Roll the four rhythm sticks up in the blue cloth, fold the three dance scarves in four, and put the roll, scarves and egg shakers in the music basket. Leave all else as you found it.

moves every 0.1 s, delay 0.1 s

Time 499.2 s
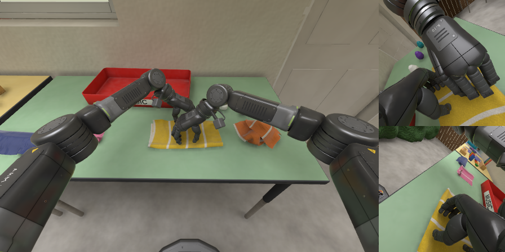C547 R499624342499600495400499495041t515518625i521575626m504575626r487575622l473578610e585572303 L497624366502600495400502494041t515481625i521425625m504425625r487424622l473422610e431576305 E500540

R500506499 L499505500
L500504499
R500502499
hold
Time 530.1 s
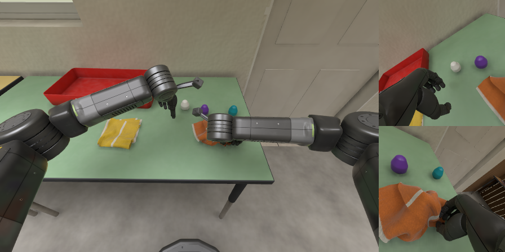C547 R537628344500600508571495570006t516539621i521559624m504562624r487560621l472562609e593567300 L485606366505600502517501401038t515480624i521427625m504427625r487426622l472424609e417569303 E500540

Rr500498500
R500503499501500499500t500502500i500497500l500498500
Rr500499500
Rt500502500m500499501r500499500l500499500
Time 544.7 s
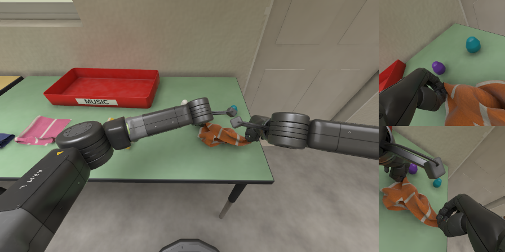C547 R554611335497600509522492597000t515545621i521554624m504555624r488552622l472554609e623556276 L515625366505600508500508400000t515454621i521446624m504446624r487448621l472447609e439580305 E500540

R497498502 L497485498t500504503i500502501m500503501r500505500l500504500
R498499501
Li500503501
Lt501499501i500505500m500502500r500499500l501501500
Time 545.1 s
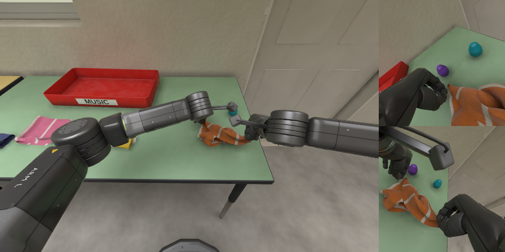C547 R553610336497600509522492597000t515545621i521554624m504555624r488552622l472554609e622556277 L514620365505600508500508400000t514457623i521446626m504448625r487452622l472450609e438578306 E500540

R499500500 L498498499t501496499i500504498r500496500l500497500
R498498502500498500500 L496492497t501493498i500506498m500503499
R496497504501496500500 L492487495t501496499i500503499m500502499r500498500l500497500
R496496505501496500500 L489486494501500500500
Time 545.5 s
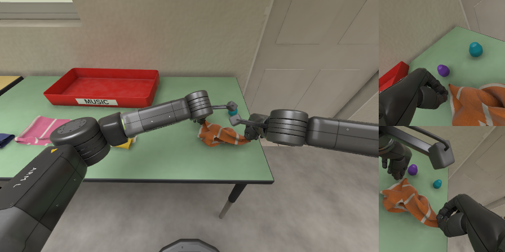C547 R553610337497600508521492598000t515545621i521554624m504555624r488552622l472554609e622556277 L513618365505600508500508400000t514458624i521450625m504450625r487449621l472448609e436577306 E500540

R495496506501496500500 L485487494t501496499
R495496508501495500500 L482487493
R494496509501495500500 L479488491
R494496510501495500500 L477489490
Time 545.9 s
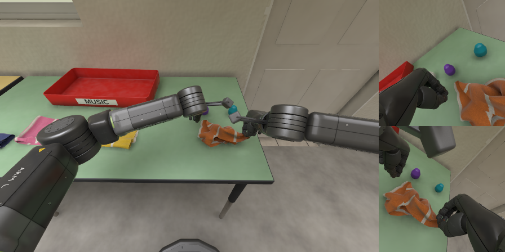C547 R551608339496599509515491598000t515545621i521554624m504555624r488552622l472554609e622556278 L508613363505599509500509400000t514459625i521450626m504450625r487449621l472447609e431575306 E500540

R493495510501495500500 L475490490t501496499
R494496510501496500500 L475491490501501499500e473494494
R495497509501497500500 L477493491t501497499i500501500
R495498507501497500500 L480495492500500500500
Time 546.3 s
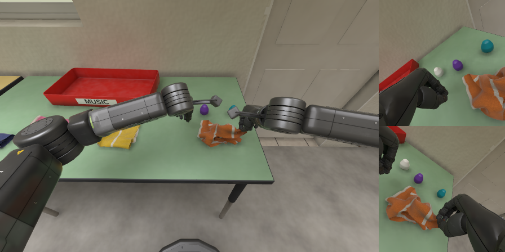C547 R549606344496599510508490599000t515545621i521554624m504555624r488552622l472554609e620555280 L497608359506599510499511401000t514459625i521450626m504450625r487449621l472447609e418573303 E500540

R496498505 L486497494
L493499497t501497499
hold
Lt501496499
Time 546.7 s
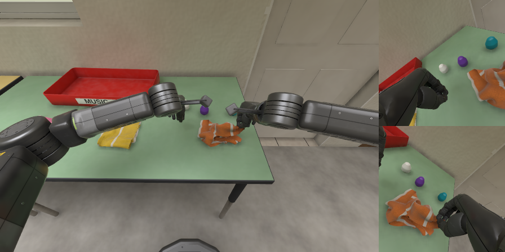C547 R548606346495599511506489599000t515545621i521554624m504555624r488552622l472554609e620555281 L493607357505599510500510401000t514458624i522449626m504450625r487449621l472447609e415573302 E500540

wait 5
R500500499
hold
hold
R497494499502499499500 L498500499501500497500t500497499m500501500
R495488499504499499500 L497499498501501494500t500499499i500500499m500499500r500499500l500499500
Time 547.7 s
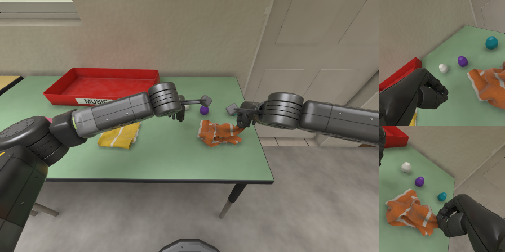C547 R548605346495599511506489599000t515545621i521554624m504555624r488552622l472554609e620555281 L493607357506599510500510401000t515458624i522448626m504450625r487449621l472447609e415573302 E500540

R492481499506499499500 L495499498501501491500t500505500i500495500m500494500r500494500l500494500
R491478500508499498500e496490504 L495498498500501490500t501502500i499498499m500497500r500497500l500497500
R490475500509498497500 L494498498500501488500t501507501i500494500m500493500r500493500l500494500
R489473500509498497500 L494498498501502487500t501503500i499498500m500497500r500497500l500497500
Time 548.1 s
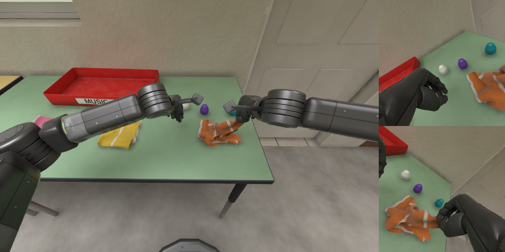C547 R545598346498598520504480598000t515545621i521554624m504555624r488552622l472554609e619553281 L492606357518598511500511401000t515461624i521446625m504445625r487445621l472443609e410575299 E500540

R488472500509498498500 L495499498501502487500t500508500i500493500m500493500r500492500l500493500
R488472500510498498500 L496498498501502487500t500502500i500498500m500498500r500498500l500498500
R489473500511499498500 L496498498501502487500t500506500i500493500m500494500r500494500l500493500
R489473500511500497500e492489507 L495498498501501486500t500502500i500498500m500498500r500499500l500498500
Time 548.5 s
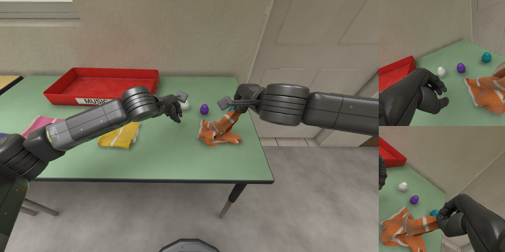C547 R540586347500594533501467594000t515545621i521554624m504555624r488552622l472554609e617549283 L490605356535593511499512401011t515466624i521440625m504440625r487439621l472438609e403579294 E500540

R489473500511501497500e490487508 L496499498500501486500t500506500i500494500m500494500r500494500l500493500
R488472500511502497500 L497498498500502487500t500502500i500499500m500499500r500498500l500499500
R488473500511502498500 L497498498501502487500t500506500i500494500m500494500r500494500l500494500
R489473501512502498500 L496498497501502487500t500502500i500498500m500498500r500498500l500499500
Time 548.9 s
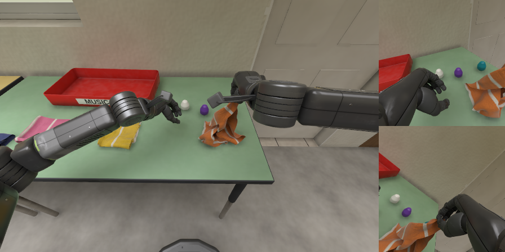C547 R536575348504588547500453588000t515545621i521554624m504555624r488552622l472554609e613545287 L490604356552585511499513401020t515471624i521436626m504435625r487435621l472433609e397583288 E500540

R490473501512501497500 L497499497500501487500t500506500i500494500m500494500r500494500l500494500
R490473501512501497500 L497498497500501487500t500502500i500498500m500499500r500499500l500498500e489505487
R491473500511502497500 L498498498501502486500t500506500i500494500m500495500r500495500l500494500
R492473501511502498500e487487506 L498498498501502486500t500502500i500498500m500498500r500499500l500498500
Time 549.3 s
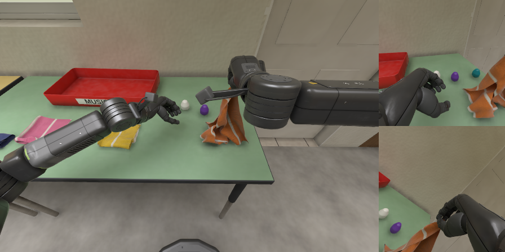C547 R532564350508579561500439579000t515545621i521554624m504555624r488552622l472554609e608541290 L489603355567574510500514401029t515475624i521431626m504431625r487430621l472428609e393586283 E500540

R493472501511502498500e490485504 L499499498501502487500t500506500i500495500m500494500r500494500l500495500
R494472501510502497500 L499498498501502487500t500502500i500499500m500498500r500498500l500499500
R494473501510503497500 L499498498501502487500t500505500i500495500m500495500r500495500l500495500
R494472502510503498500 L499498498501502487500t500502500i500498500m500499500r500498500l500498500
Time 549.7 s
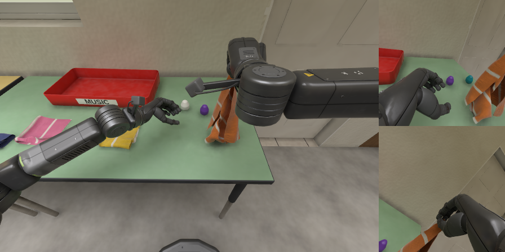C547 R530552351513569571500428570000t515545621i521554624m504555624r488552622l472554609e603536292 L489601354580560509499515401038t515480624i521427626m504426625r487426622l472424609e390589278 E500540

R495474502509502498500 L499498498501502488500t500505500i500495500m500496500r500496500l500495500
R497476501508502498500e493489501 L500498499502502489500t500502500i500499500m500498500r500498500l500498500
R498481500507502498500e494489500 L501499499501501491500t500504500i500497500m500496500r500497500l500497500
R498487500505501499500e496493500 L501499499501501493500
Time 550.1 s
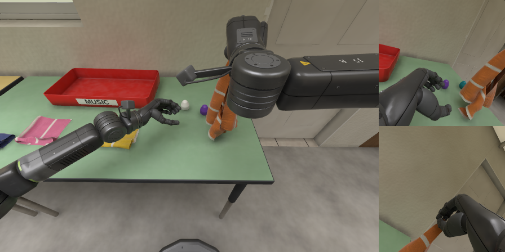C547 R528540352517559579500420560000t515545621i521554624m504555624r488552622l472554609e599531294 L489600354589545507499517402046t515484624i521423626m504422625r487422622l472420609e388591274 E500540

R499493500503500499500e497497500 L500500499500500496500
R500496500502500500500e499499500
Re500500500
hold
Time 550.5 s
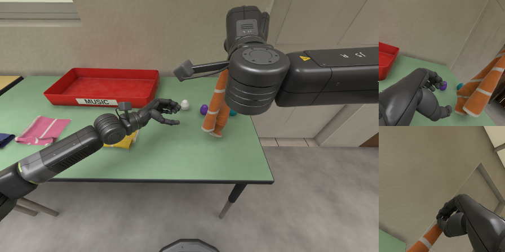C547 R527538352518556581500418557000t515545621i521554624m504555624r488552622l472554609e598530294 L489599354591541507500517402050t515486624i521421626m504420625r487421622l472419609e388591274 E500540

hold
hold
hold
R501501498 L502500498
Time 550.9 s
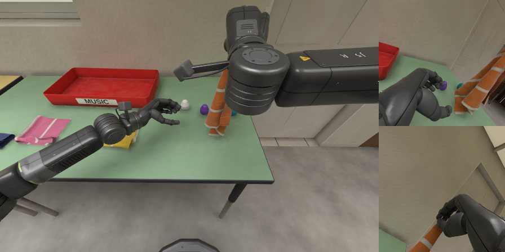C547 R527538352518556581500418557000t515545621i521554624m504555624r488552622l472554609e598530294 L489599354591542507500517402050t515486624i521421626m504420625r487421622l472419609e388591274 E500540

hold
R501501499
hold
hold
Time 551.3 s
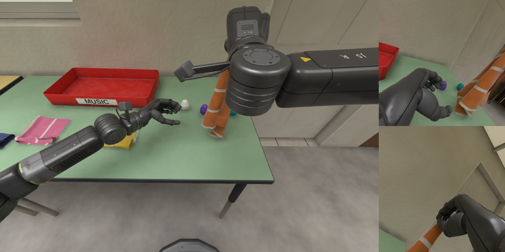C547 R528538352518556581500418557000t515545621i521554624m504555624r488552622l472554609e599530294 L490599354591542507500517402050t515486624i521421626m504420625r487421622l472419609e388592274 E500540

hold
hold
hold
hold
